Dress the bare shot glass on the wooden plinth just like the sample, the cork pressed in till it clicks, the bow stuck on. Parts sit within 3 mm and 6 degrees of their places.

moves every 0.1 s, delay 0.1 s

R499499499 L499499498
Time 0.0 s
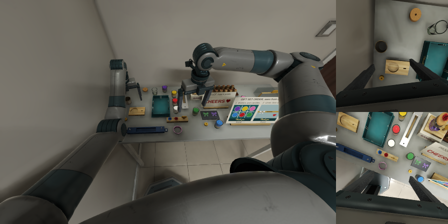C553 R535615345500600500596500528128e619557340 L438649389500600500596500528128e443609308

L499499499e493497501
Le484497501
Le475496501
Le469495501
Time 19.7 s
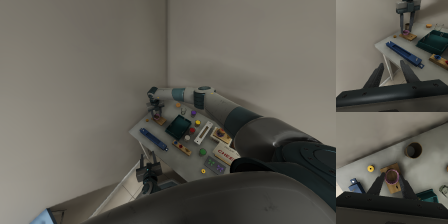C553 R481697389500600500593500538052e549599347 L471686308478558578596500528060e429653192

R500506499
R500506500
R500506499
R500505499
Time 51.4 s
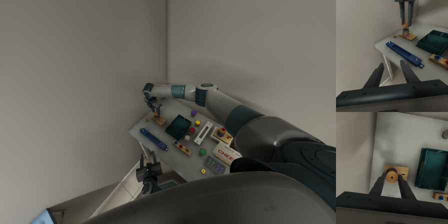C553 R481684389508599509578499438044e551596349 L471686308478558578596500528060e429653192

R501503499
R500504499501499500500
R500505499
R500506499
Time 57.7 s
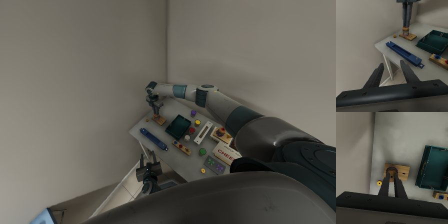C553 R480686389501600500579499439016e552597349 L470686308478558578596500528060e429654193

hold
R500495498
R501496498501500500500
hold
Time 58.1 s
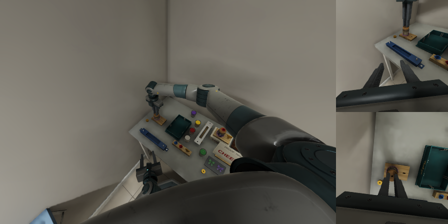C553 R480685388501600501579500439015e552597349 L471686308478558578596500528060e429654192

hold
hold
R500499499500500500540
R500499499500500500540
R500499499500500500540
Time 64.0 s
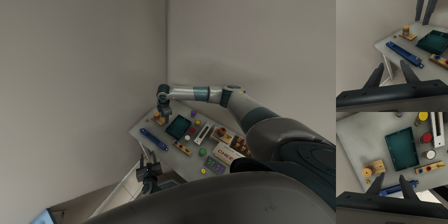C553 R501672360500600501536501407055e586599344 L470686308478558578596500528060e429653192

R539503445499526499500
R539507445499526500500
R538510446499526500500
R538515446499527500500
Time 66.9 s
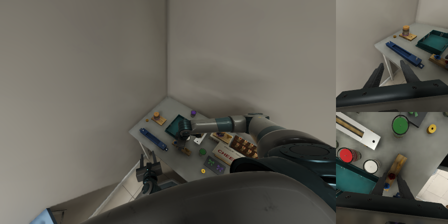C553 R526698324500600500468500405039e610616320 L470686308478558578596500528060e429654192

hold
hold
hold
R500499499500500500484
hold
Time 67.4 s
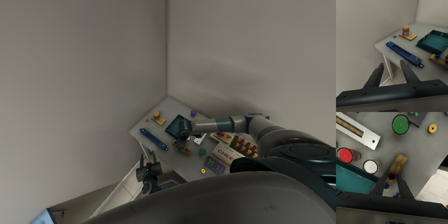C553 R526698324500600500468500405039e610617320 L470686308478558578596500528060e429654192

hold
hold
R499499499
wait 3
R500498499
R499491499
R498481500
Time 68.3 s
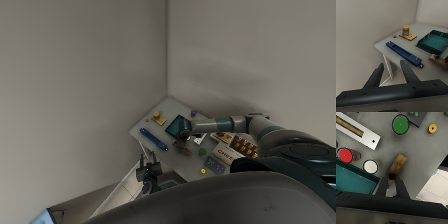C553 R526698324500600500468500405024e610617320 L470686308478558578596500528060e429654192

R494464506500496500500
R489450514500492500500
R480446527500487500500
R471450539500484500500
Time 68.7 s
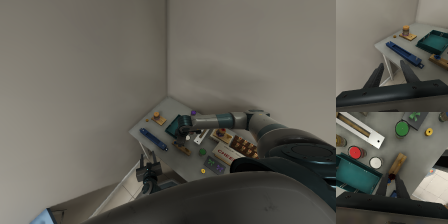C553 R524688327499600500473500404024e609614323 L470686308478558578596500528060e429654192

R463460549500483500500
R459468554500483500500
R456475558500483500500
R456480560500483500500
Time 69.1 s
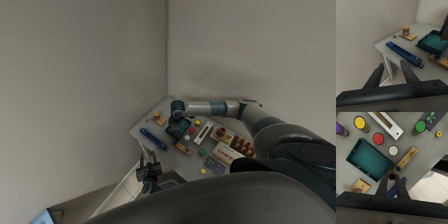C553 R514676341499600499490499401024e600607334 L470686308478558578596500528060e429654192

R455484561500482500500
R455488561501482500500
R454491561501482500500
R454495561501482500500
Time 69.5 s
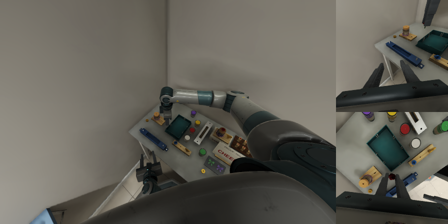C553 R501671360500600499509499400024e586602343 L470686308478558578596500528060e429654192

R454499562501483501500
R455504561501483501500
R461511554502484501500
R468517544502486500500
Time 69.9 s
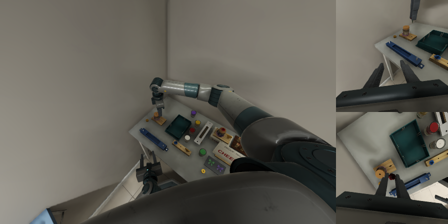C553 R487672379500600498527498404024e568597348 L470686308478558578596500528060e429654192

R479520528502490500500
R489520515
R496514505
R500508501
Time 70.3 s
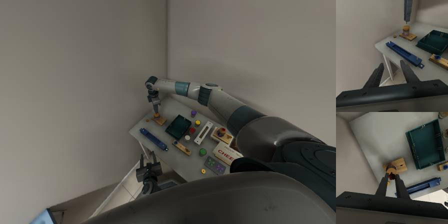C553 R480677388500600499537499407024e555596349 L471686308478558578596500528060e429653192

hold
R500501499
hold
hold
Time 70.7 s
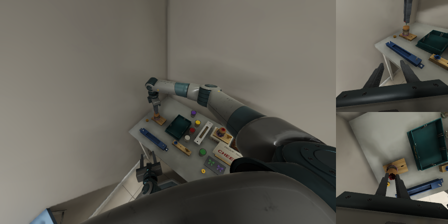C553 R480679389500600500537500407024e554597349 L470686308478558578596500528060e429653192

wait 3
R501499499
hold
hold
R501500499
R502502499
R502504499
R502505499
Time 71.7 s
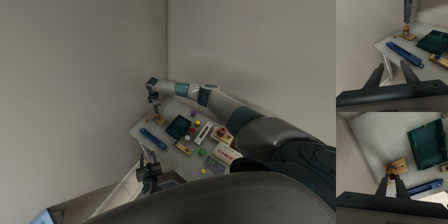C553 R480679389500600500537500407024e554597349 L470686308478558578596500528060e429653192

R501505499
R501505499
R500506499
R500506499
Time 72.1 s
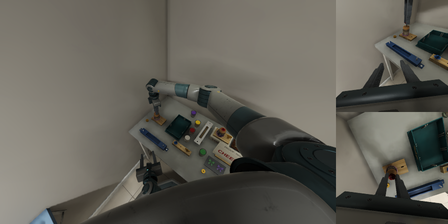C553 R481681389500600500537500407024e554598348 L470686308478558578596500528060e429653192

R500506499
R500506499
R500506499
R500506498
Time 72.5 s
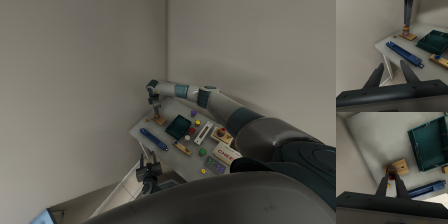C553 R481683389500600500537500407024e554599348 L470686308478558578596500528060e429653192

R501505499
R501503499
hold
hold
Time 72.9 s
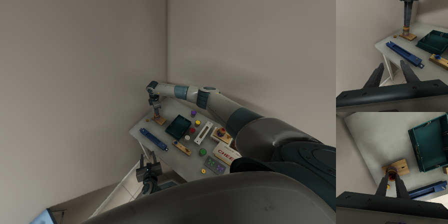C553 R481685389500600500537500407024e553600347 L471686308478558578596500528060e429653192

hold
R500500499500500500513
hold
hold
hold
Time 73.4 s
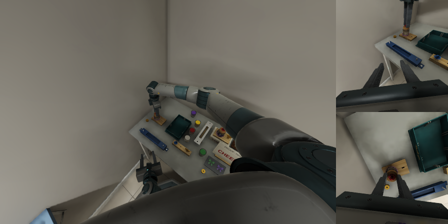C553 R481685389500600500537500407037e553600347 L470686308478558578596500528060e429653192

R501493499
R501482499
R507470492500504500500
R515460481500510500500
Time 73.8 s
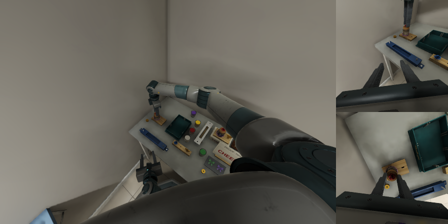C553 R481683389500600500537500407037e554599348 L471686308478558578596500528060e429653192

R526459466500516500500
R536465455500520500500
R542473446500522500500
R545481441499523500500
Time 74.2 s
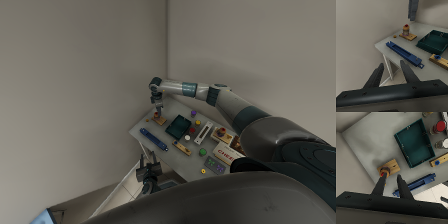C553 R488672379500600501522501402037e565596349 L471686308478558578596500528060e429653192

R547487439499523500500
R547492438499523500500
R547495438499523499500
R547498438499523499500
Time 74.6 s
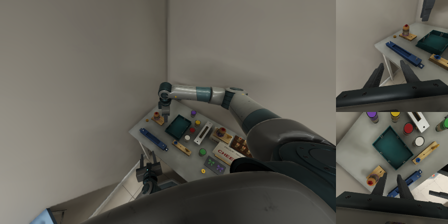C553 R502668361499600501498501400037e583599345 L470686308478558578596500528060e429653192

R548501438499523499500
R548503437499523500500
R547506438499523500500
R546509438499523500500
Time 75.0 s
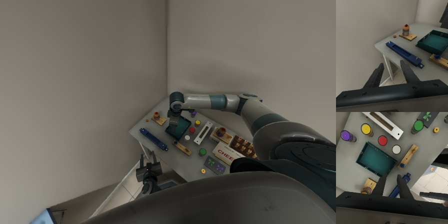C553 R516668343500600501474501403037e599602338 L470686308478558578596500528060e429654192

R545513440499523499500
R545518440499523499500
R540525447499522499500
R532532457500520500500
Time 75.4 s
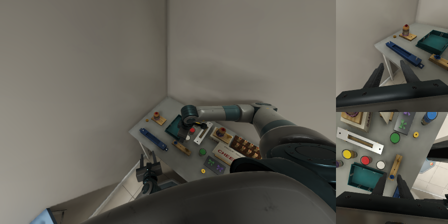C553 R530673325500600500452500412037e613606327 L470686308478558578596500528060e429654192

R522533470500515500500
R512529482
R505521491
hold
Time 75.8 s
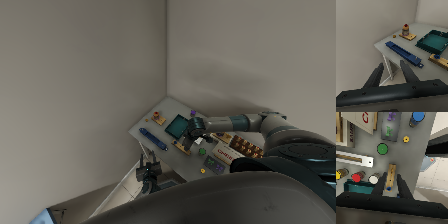C553 R536682316500600500439500421037e621610317 L470686308478558578596500528060e428654193

R500505498500501500500
hold
hold
hold
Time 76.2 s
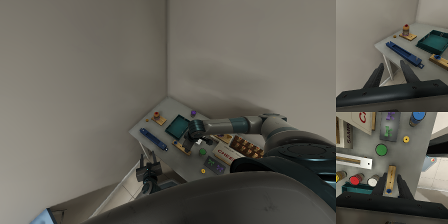C553 R537685316500600500438500422037e621611316 L470686308478558578596500528060e429654192

hold
hold
hold
R499499499
R498499499
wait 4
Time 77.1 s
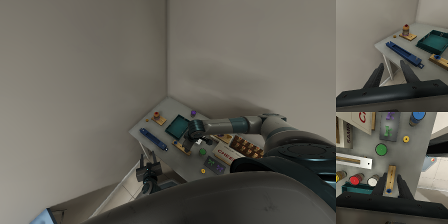C553 R537685316500600500438500422037e621611316 L470686308478558578596500528060e429654192

R499510500500500500485
R498521500500499500500
R499528500
R499528499
R500522499
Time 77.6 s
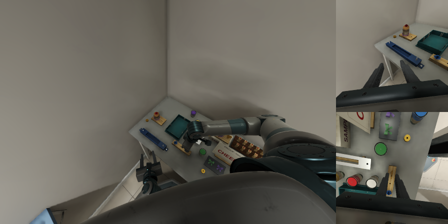C553 R536689316500600500438500421022e620613315 L470686308478558578596500528060e429654192

R500516499
hold
hold
R499501499
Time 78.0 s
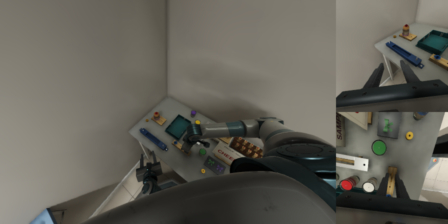C553 R536695316500600500438500421022e620615313 L470686308478558578596500528060e429654192

hold
hold
hold
R499499499500500500478
hold
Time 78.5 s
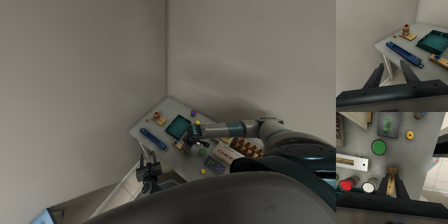C553 R536696316500600500438500421022e620615313 L470686308478558578596500528060e429654192

hold
hold
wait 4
R500495499
R500487499
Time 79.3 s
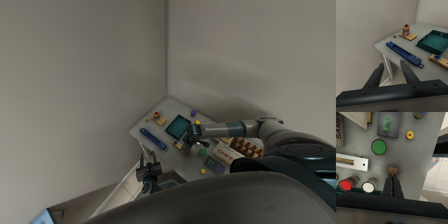C553 R536696316500600500438500421003e620615313 L470686308478558578596500528060e429654192

R496474504
R491459512e492487519
R481453525e484486528
R472457538e473487534
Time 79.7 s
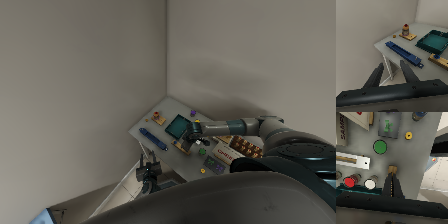C553 R535690317500600500439500421003e620613315 L470686308478558578596500528060e429654193

R463467548
R458476555
R456483559
R455488560
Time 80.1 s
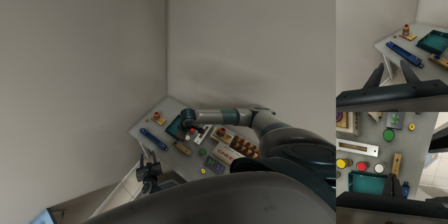C553 R526679330500600500439500421003e611610325 L470686308477558578596500528060e429654192

R455493561
R455497561
R455501561
R455504561
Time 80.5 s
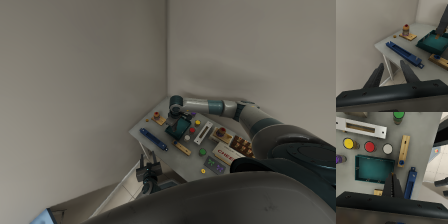C553 R513677349500600499438499421003e596609334 L470686308478558578596500528060e429654192

R456509561
R456515560
R461523553
R469531543
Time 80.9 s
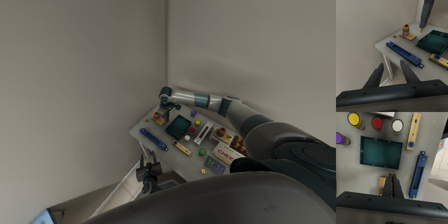C553 R500679368500600499438499421003e580608341 L470686308478558578596500528060e429654192

R479533529502499500500
R489529516
R495522506
R500513501501500500500
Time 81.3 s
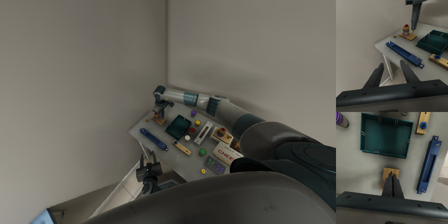C553 R492688379500600499439500421003e567609342 L471686308478558578596500528060e429654192

R500506500
hold
hold
hold
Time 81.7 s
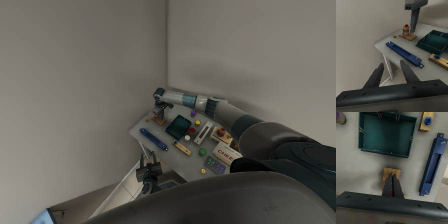C553 R491692380500600500439500421003e566610341 L470686308478558578596500528060e429654192

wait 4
R501499499
hold
hold
hold
R500501499500501500500
R500503499
R500505498
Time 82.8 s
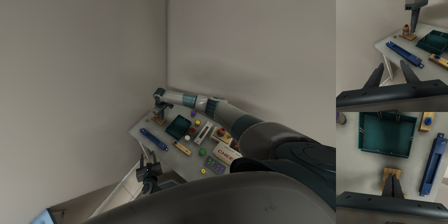C553 R492692380500600500439500421003e566610341 L470686308478558578596500528060e429653192

R500506499
R500506499
R500506499
R500506499
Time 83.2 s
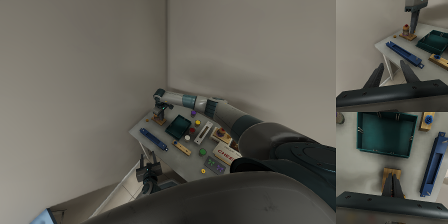C553 R492694380500600500438500421003e565611341 L470686308478558578596500528060e429653192

R501505498
hold
hold
R500500499
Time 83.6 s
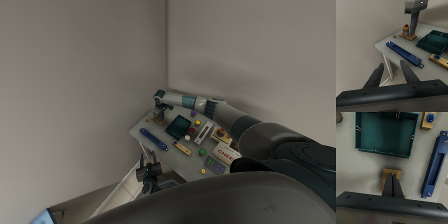C553 R492696380500600500438500421003e565612340 L470686308478558578596500528060e429653192

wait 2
R500499499
R500499499500500500540 L502499501499502500513
R500499499500500500540 L506499504498505499500
R501494499500500500532 L512497508496510499500
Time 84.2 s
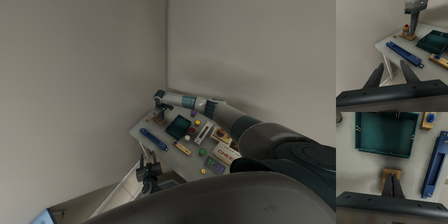C553 R492696380500600500438500421018e565612340 L471686308478558578596500528069e429654192

R501484499 L519496513494516499500
R506471496501497501500 L524495518492521499500
R514460489502492502500 L526495521491523499500
R526458480502486504500 L526495522490525499500e471502554
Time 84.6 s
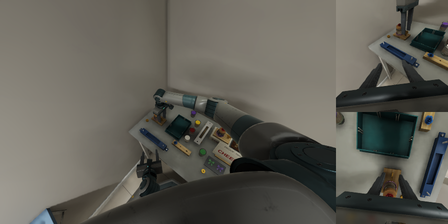C553 R492692380500600500439500421050e566611341 L475686311489563577599500514073e425654198

R539463470503482505500 L526494522490525500500e471499559
R548472463503479506500 L525494522489525501500
R553481458502477506500 L524493523490525501500
R556486455502476506500 L522494524490525502500
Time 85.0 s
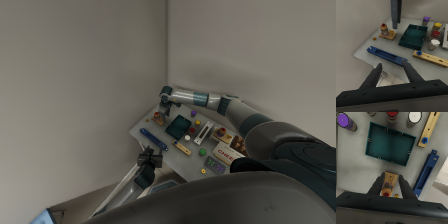C553 R502681373495600503452501412050e584607340 L483684318508571570599500489073e417654214

R556490454501476506500 L520494524490525502500
R556492453501476507500 L518494524490525503500
R556494452500476507500 L516493524490525504500
R556495452500476507500 L514493524490525504500
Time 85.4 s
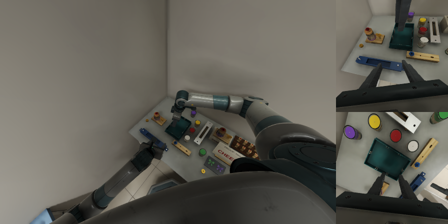C553 R518677359488599504475501403050e607603333 L489683326523578559593500464073e411652234

R556496452500476507500 L513493525491525505500
R556497452500476507500 L511493526491525505500
R555498451499476507500 L510493526492525506500
R555499451499476507500 L507493526492525507500
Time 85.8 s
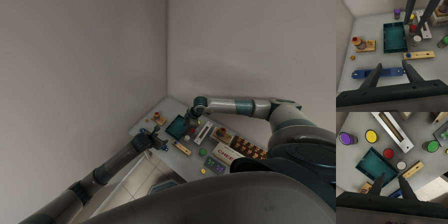C553 R535676345480598500501501400050e629595321 L494681334532584543580500441073e408645254

R555501450498476507500 L505493526492525507500
R555501450498477507500 L504492527493525508500
R555502450497477507500 L502493527494525508500
R554503450497477507500 L500493527495525508500
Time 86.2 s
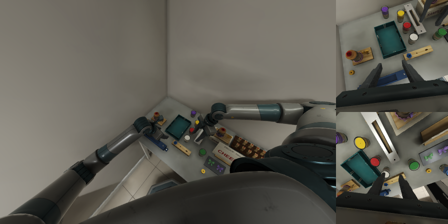C553 R552677330473596493526500403050e645583307 L496680342534590527562500421073e407636272

R555505449496476507500 L498493527495525509500
R554507449496476507500 L496493528496524509500
R554508449496476506500 L495493528496524510500
R553511448496476506500 L494494529497524510500
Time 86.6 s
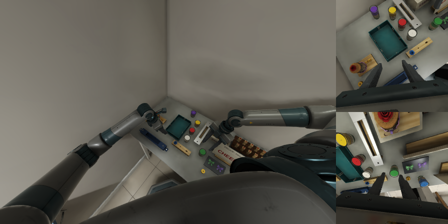C553 R571679313469593481551500414050e656568294 L496678352530595512536500407073e412624290

R551514446496476505500 L492494529498525510500
R545519448495477505500 L490495529498525510500
R534524454495479504500 L489495529499525510500
R521526463496484503500 L487495529500524510500
